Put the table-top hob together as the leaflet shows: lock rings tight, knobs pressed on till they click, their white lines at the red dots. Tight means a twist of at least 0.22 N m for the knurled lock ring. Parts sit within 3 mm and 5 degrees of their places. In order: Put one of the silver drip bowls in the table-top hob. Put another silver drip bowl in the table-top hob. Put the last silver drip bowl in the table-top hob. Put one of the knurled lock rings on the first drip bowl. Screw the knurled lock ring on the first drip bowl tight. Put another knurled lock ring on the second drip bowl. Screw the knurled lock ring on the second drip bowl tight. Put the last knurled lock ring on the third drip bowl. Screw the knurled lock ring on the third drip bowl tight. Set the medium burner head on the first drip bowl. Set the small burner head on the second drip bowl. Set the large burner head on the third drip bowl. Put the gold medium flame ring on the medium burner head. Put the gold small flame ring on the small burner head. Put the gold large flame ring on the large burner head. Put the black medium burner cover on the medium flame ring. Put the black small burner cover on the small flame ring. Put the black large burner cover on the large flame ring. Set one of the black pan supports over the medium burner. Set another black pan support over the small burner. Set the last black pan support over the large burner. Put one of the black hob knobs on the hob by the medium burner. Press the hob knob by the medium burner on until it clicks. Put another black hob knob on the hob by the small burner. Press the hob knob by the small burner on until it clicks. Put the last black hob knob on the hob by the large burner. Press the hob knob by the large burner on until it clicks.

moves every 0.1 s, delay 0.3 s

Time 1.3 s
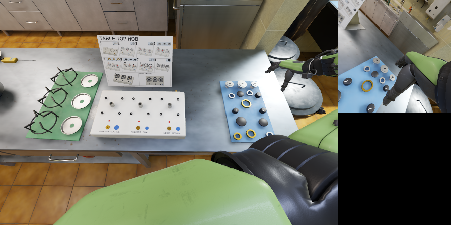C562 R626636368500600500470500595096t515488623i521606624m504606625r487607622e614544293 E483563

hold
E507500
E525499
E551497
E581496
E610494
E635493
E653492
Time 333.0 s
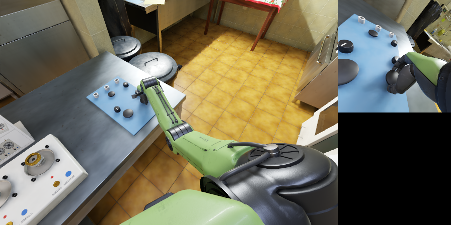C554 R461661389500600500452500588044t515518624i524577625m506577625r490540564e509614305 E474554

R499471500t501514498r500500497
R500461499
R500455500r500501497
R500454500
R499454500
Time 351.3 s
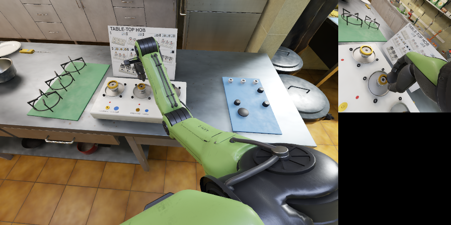C554 R464620391500600500455501589035t515521625i524571625m506571626r490542556e507604313 E474554

R502498498
hold
hold
hold
hold
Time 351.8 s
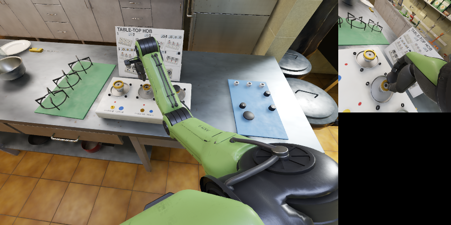C554 R464619392500600500455500589035t515521625i524571625m506571626r490542556e507605314 E474554

R505511502500502500500
R507525506500503500500
R507534507500503500500
R505531505
R503520501
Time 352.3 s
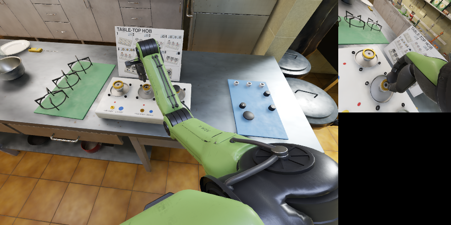C554 R465625393500600500457500590035t515521625i524571625m506571626r490542556e508606314 E474554

hold
hold
hold
R500500500
hold
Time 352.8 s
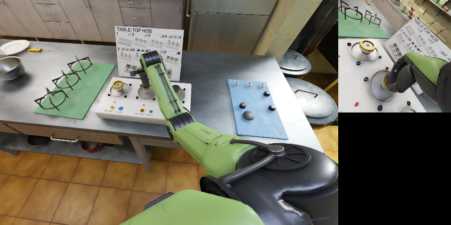C554 R466633394500600500459500591035t515521625i524571625m506571626r490542556e510609312 E474554

hold
R499501499
R499503499
R499505500
R500505500
R500505500
R500505500
